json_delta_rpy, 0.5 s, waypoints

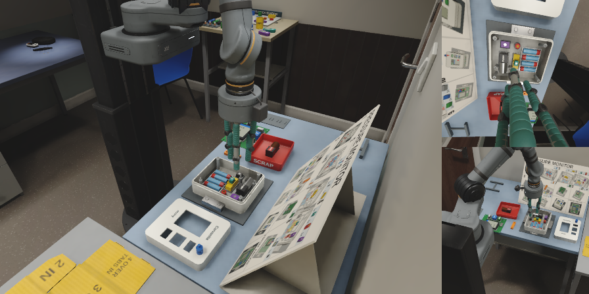R 501 -172 86, 1 -1 -100, -65 -76 0, 39. Base. Camera 796 -723 588, -43 68 -60, 85 53 -1

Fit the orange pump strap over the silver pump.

{"arm": {"position": {"x": -62.4, "y": 78.6, "z": -7.5}, "rotation": {"roll": -0.2, "pitch": 0.6, "yaw": 35.2}}, "base": {"forward": 0.0, "left": 0.2, "turn_left": 0.0}}
